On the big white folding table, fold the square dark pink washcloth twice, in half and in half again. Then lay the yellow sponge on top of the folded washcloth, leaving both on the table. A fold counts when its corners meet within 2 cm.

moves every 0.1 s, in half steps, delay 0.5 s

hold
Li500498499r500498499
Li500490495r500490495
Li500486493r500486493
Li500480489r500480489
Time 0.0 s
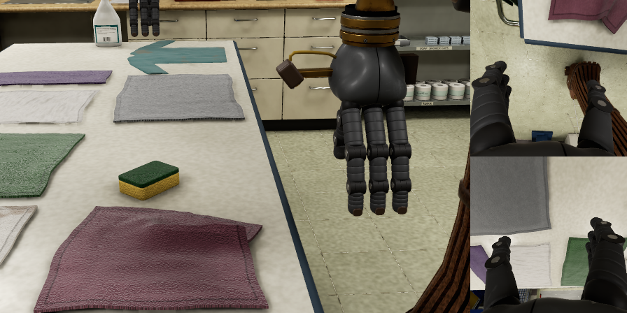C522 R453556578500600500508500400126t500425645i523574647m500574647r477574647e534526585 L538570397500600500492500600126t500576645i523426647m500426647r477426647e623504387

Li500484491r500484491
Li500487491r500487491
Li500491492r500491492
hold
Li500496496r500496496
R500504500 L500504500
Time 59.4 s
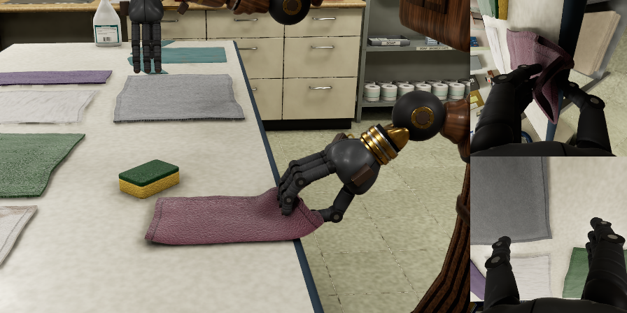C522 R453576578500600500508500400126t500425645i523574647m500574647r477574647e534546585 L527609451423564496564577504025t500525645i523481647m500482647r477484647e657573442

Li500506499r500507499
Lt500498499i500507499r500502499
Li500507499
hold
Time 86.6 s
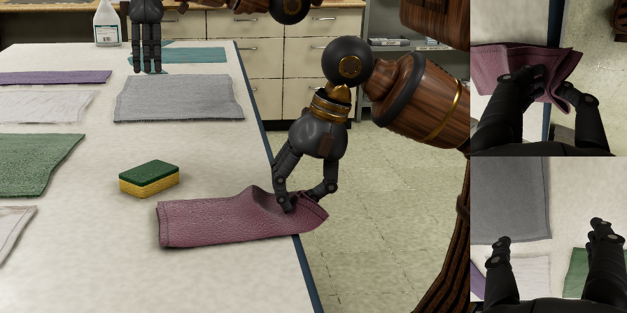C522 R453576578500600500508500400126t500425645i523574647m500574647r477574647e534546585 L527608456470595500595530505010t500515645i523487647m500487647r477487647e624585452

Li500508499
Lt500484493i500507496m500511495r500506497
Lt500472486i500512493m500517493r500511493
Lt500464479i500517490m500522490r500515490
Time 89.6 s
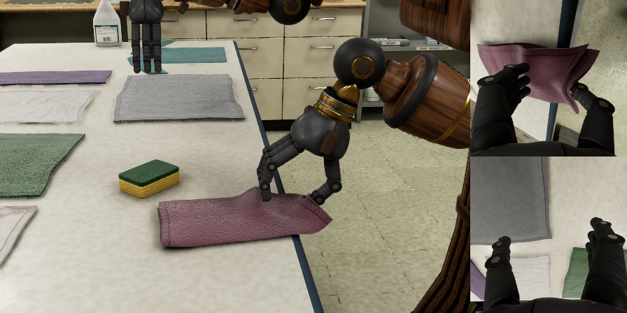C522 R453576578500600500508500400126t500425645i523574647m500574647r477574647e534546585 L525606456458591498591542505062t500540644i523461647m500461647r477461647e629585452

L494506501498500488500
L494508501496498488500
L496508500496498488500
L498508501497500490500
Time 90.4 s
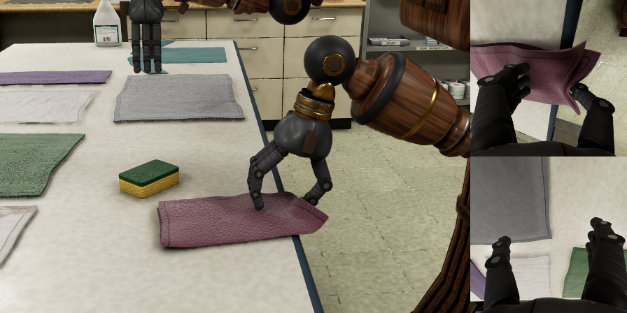C522 R453576578500600500508500400126t500425645i523574647m500574647r477574647e534546585 L522609456473596493596528506062t500541644i523461647m500461647r477461647e617587461

L503498501t500497500i500503500m500503500r500502500
L504498500499500503500t500495500i500505500m500505500r500505500
L504498500500500504500
L506498499t500495500i500505500m500505500r500505500
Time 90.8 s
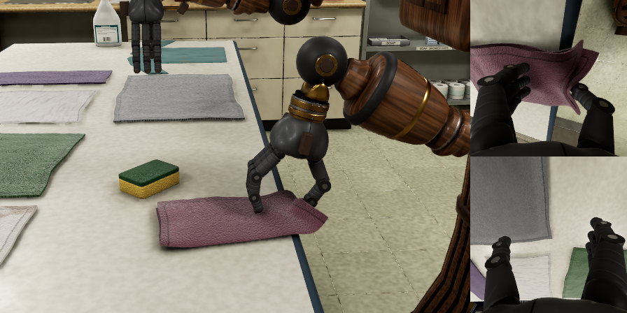C522 R453576578500600500508500400126t500425645i523574647m500574647r477574647e534546585 L522609456476597492597525505062t500541644i523461647m500461647r477461647e615587463

L506498499501500502500t500495500i500505500m500505500r500505500
L504500500i500505500m500505500r500505500
L504500500501500502500t500495500i500505500m500505500r500505500
Lt500496500i500505500m500505500r500505500
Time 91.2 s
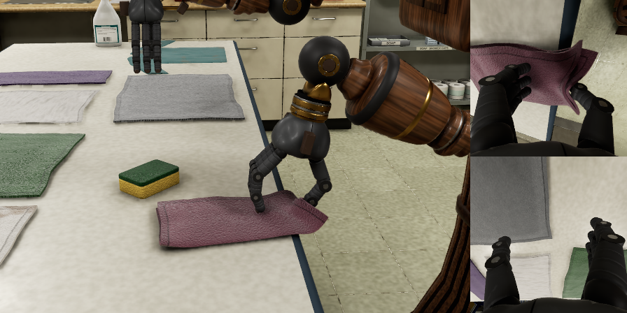C522 R453576578500600500508500400126t500425645i523574647m500574647r477574647e534546585 L522609456475596492596526505057t500538644i523464647m500464647r477463647e615587463

L504498500501500502500t500496500i500505500m500505500r500505500
L505498502t500496500i500505500m500505500r500505500
L505498502501500502500t500496500i500505500m500505500r500505500
L504498500t500496500i500505500m500505500r500505500
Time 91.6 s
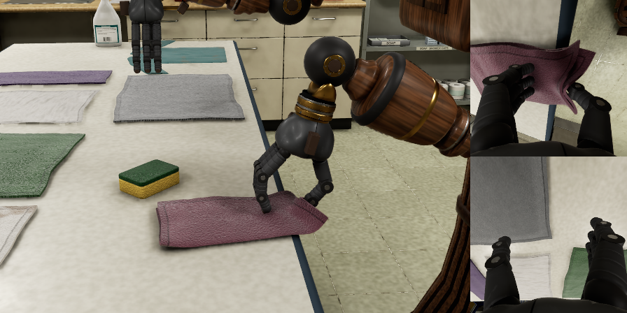C522 R453576578500600500508500400126t500425645i523574647m500574647r477574647e534546585 L523609456473596493596527505047t500534645i523469647m500469647r477469647e617587462

L504498500501500502500t500496500i500505500m500505500r500505500
L504498500503502501500t500496500i500505500m500505500r500505500
L506498499503502501500t500496500i500505500m500505500r500505500
L506500499503500501500t500496500i500505500m500505500r500505500
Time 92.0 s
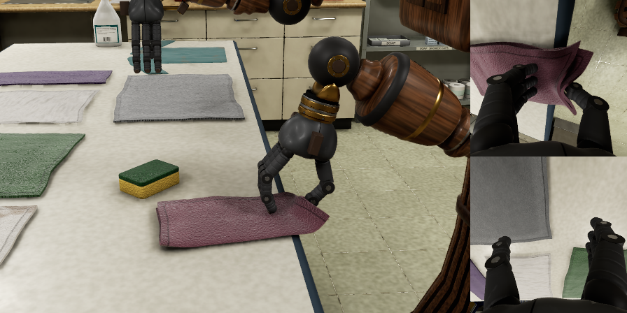C522 R453576578500600500508500400126t500425645i523574647m500574647r477574647e534546585 L524609456472596493596528505038t500530645i523475647m500475647r477474647e619587462

L504500500503500501500t500496500i500505500m500505500r500505500
L504498500503500501500t500496500i500505500m500505500r500505500
L504498500503502501500t500496500i500505500m500505500r500505500
L504498500504502503500t500496500i500505500m500505500r500505500
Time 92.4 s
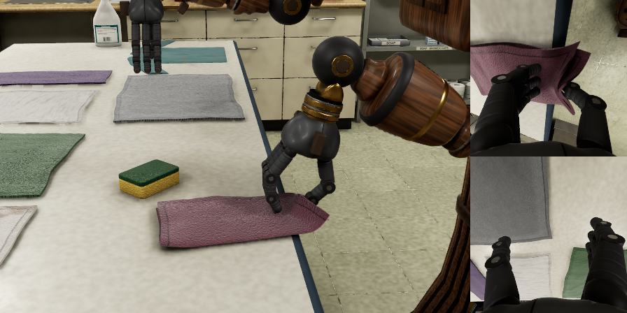C522 R453576578500600500508500400126t500425645i523574647m500574647r477574647e534546585 L525609456471596495596529505028t500526645i523480647m500480647r477480647e621587460

Lt500496500i500505500m500505500r500505500
L502498499503500501500t500496500i500505500m500505500r500505500
Lt500496500i500505500m500505500r500505500
L502498499501500502500t500496500i500506500m500506500r500506500
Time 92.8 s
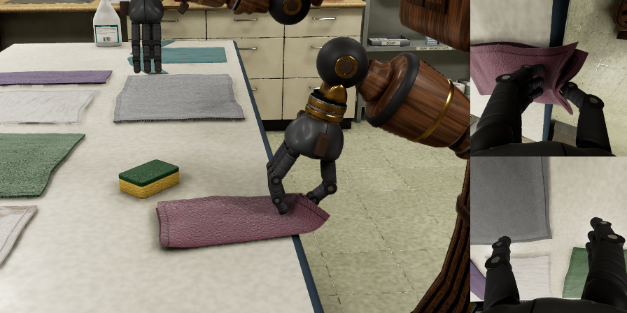C522 R453576578500600500508500400126t500425645i523574647m500574647r477574647e534546585 L526609456471596496595530506018t500522645i523486647m500486647r477485647e622586458

Lt500495500i500506500m500506500r500506500
Lt500495500i500506499m500507499r500506499
Lt500494500i500506499m500507499r500506499
Lt500487495i500508497m500509496r500507497
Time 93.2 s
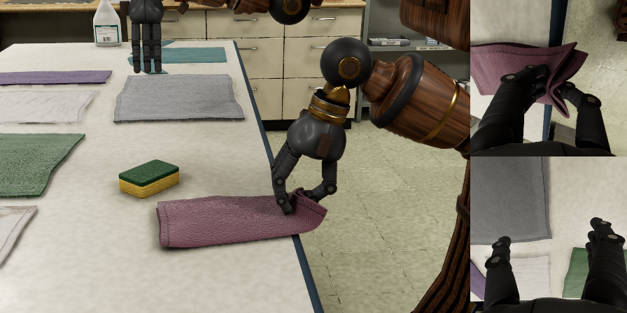C522 R453576578500600500508500400126t500425645i523574647m500574647r477574647e534546585 L527608456469595499595531505010t500518645i523491647m500491647r477490647e624586455

Lt500475487i500514493m500516492r500513494
Lt500466479i500519490m500522488r500517491
hold
Lt500468481r500510494
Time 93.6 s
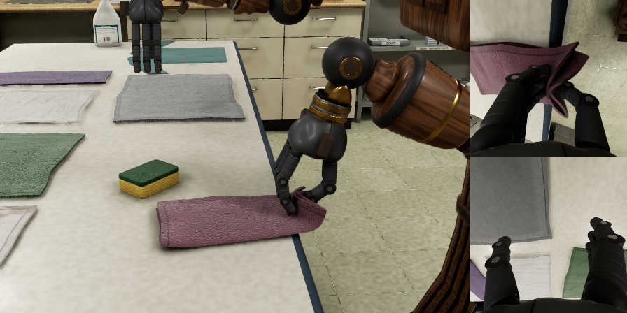C522 R453576578500600500508500400126t500425645i523574647m500574647r477574647e534546585 L527608456469595499595531506006t500517646i523495647m500494648r477495647e624586454

Lm500522489
hold
hold
R500498500 L500502500
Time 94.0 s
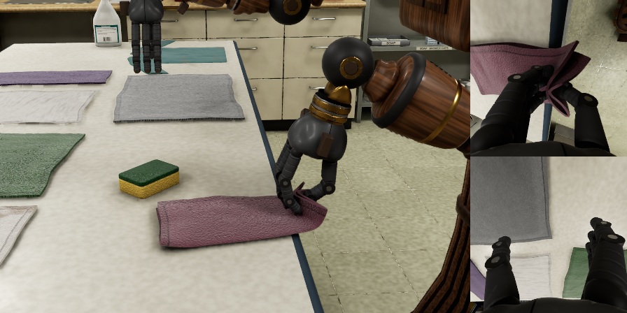C522 R453576578500600500508500400126t500425645i523574647m500574647r477574647e534546585 L527608456469595499595531506003t500514645i523500646m500494648r477505643e624586454

R500492500e500492500 Le503492505
R500484500e500484500 Le506484508
R500476500e500478500 Le509478509
R502472499e500472500 Le512474510
R502466499e500466500 L500502500e511466512
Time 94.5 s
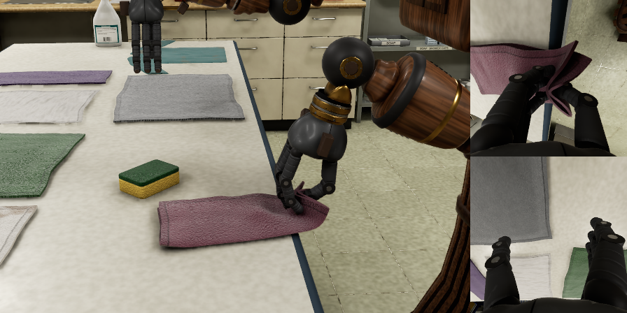C522 R453576578500600500508500400126t500425645i523574647m500574647r477574647e534546585 L527608456469595499595531506003t500514645i523501645m500494648r477506643e624586454

R500464500e500464500 Le511462512
R500462500e500462500 Le513462511
R500462500e500462500 Le510462511
R500462500e500464500 Le508464512
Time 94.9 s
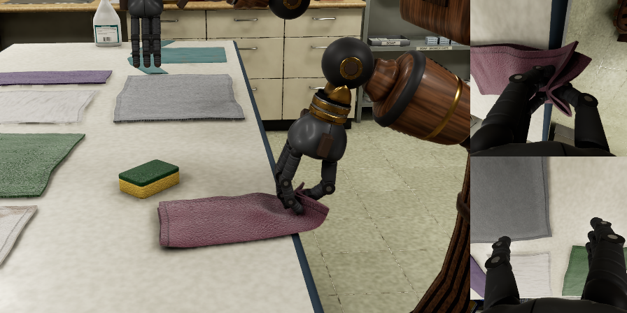C522 R453572578500600500508500400126t500425645i523574647m500574647r477574647e534543585 L527608456469595499595531506003t500514645i523501645m500494648r477506643e625583455

R500466500e500468500 Le507468510
R500472500e500472500 L502500499e505472506
R500478500e500480500 L502498499e503478505
R502486499e500488500 Le502486504
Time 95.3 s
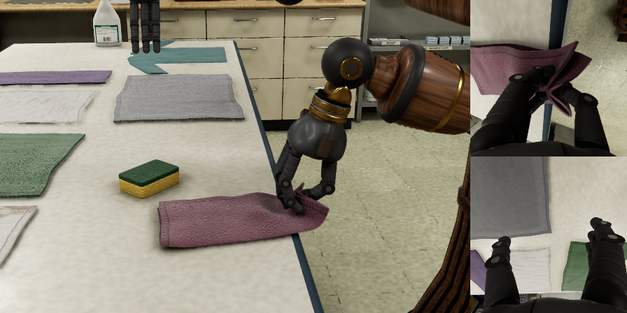C522 R453564578500600500508500400126t500425645i523574647m500574647r477574647e534535585 L527608456469595499595531506003t500514645i523501645m500494648r477506643e628575457

hold
R500498500
hold
hold
